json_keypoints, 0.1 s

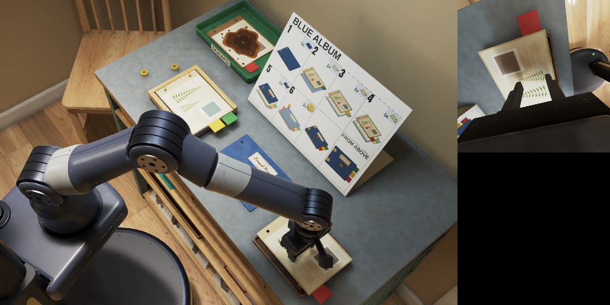R 262 -556 71, 1 0 -100, -93 36 -1, 48. Base. Camera -197 -645 1196, 45 29 -84, 52 -85 -1
{"arm": {"points": [260.6, -555.7, 191.3, 293.5, -567.8, 71.6, 229.9, -543.6, 71.0]}, "base": [0.0, 0.0, 0.000]}

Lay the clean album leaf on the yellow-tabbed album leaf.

{"arm": {"points": [229.7, -598.7, 190.4, 262.4, -611.5, 70.7, 198.8, -587.2, 70.2]}, "base": [-0.1, 0.0, 0.000]}
